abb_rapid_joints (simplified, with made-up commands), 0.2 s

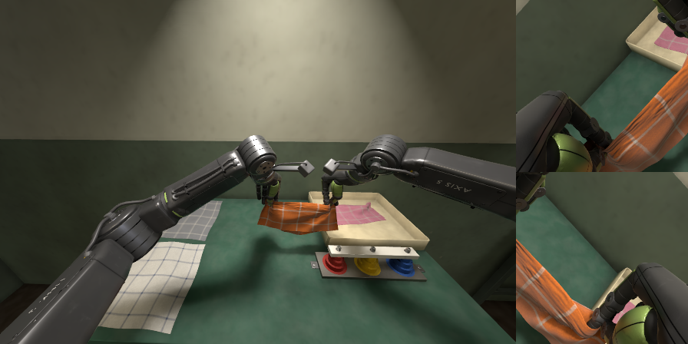R joints 113 49 -99 99 -95 66 -142, 550 -194 991, 0 1 -100, 96 26 0, 0, tips 7 50 118, 21 43 123, 4 63 125, -13 47 122, -28 85 110. L joints 86 11 -62 88 53 -95 50, 547 -24 989, 0 -1 -100, -97 25 0, 0, tips 10 -49 119, 22 -50 126, 4 -67 123, -13 -52 122, -28 -54 109. Torso joints 307. Base. Camera 115 2 1307, 90 4 -44, 4 -100 0
T_ROB_R: MoveAbsJ [113.1,48.8,-99.0,98.5,-95.4,65.5,-142.1], v10, fine, tool0;
T_ROB_R: g_MoveTo 0.0;
T_ROB_R: Set_thumb [7.0,49.9,118.1];
T_ROB_R: Set_index [20.6,42.6,122.8];
T_ROB_R: Set_middle [3.9,62.6,125.3];
T_ROB_R: Set_ring [-12.8,46.8,121.7];
T_ROB_R: Set_little [-27.9,84.6,109.7];
T_ROB_L: MoveAbsJ [86.0,11.4,-61.7,87.7,52.8,-95.0,50.4], v10, fine, tool0;
T_ROB_L: g_MoveTo 0.0;
T_ROB_L: Set_thumb [9.5,-49.0,118.8];
T_ROB_L: Set_index [22.1,-49.9,125.6];
T_ROB_L: Set_middle [3.6,-66.7,122.9];
T_ROB_L: Set_ring [-13.0,-52.2,122.2];
T_ROB_L: Set_little [-28.1,-53.8,109.4];
Set_torso [307.1];
Set_base [0.0,0.0,0.0];

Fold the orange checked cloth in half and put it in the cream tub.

T_ROB_R: MoveAbsJ [113.0,49.0,-99.0,98.3,-95.3,65.4,-142.5], v40, fine, tool0;
T_ROB_R: Set_thumb [19.0,71.6,105.9];
T_ROB_R: Set_index [18.0,25.9,113.6];
T_ROB_R: Set_middle [4.6,52.0,120.2];
T_ROB_R: Set_ring [-12.7,47.4,121.6];
T_ROB_L: MoveAbsJ [86.0,11.1,-61.8,87.2,52.7,-94.9,50.3], v30, fine, tool0;
T_ROB_L: Set_thumb [19.6,-72.7,104.9];
T_ROB_L: Set_index [18.6,-26.6,113.6];
T_ROB_L: Set_middle [3.8,-63.7,122.0];
T_ROB_L: Set_ring [-12.9,-51.8,122.1];
T_ROB_L: Set_little [-28.0,-53.8,109.4];
Set_base [2.7,-10.2,0.1];
